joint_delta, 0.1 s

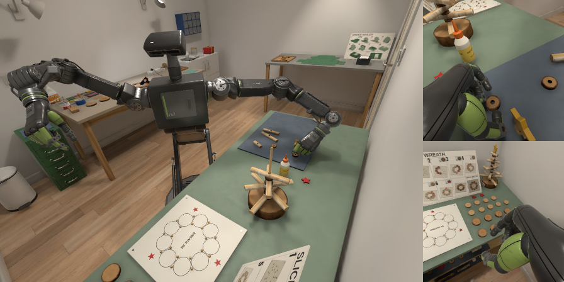R joints -20 130 29 87 139 -52 20, 520 -297 379, 1 43 -90, 100 0 1, 18, tips 15 23 124, 15 70 125, 6 43 75, -10 40 66, -21 39 60. L joints 42 88 -66 57 142 -92 -83, 272 559 33, -35 -29 -89, -62 79 -1, 24, tips 17 -20 106, 17 -74 107, 6 -44 74, -10 -40 66, -22 -39 60. Torso joints 319. Base. Camera 1058 116 671, -84 2 -55, 9 99 -9

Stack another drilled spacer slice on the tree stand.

R500500500500500500500499t500500500i500500500l500500500 L494485498493499511495501t500500500i500500500m500500500r500500500l500500500 B500500500
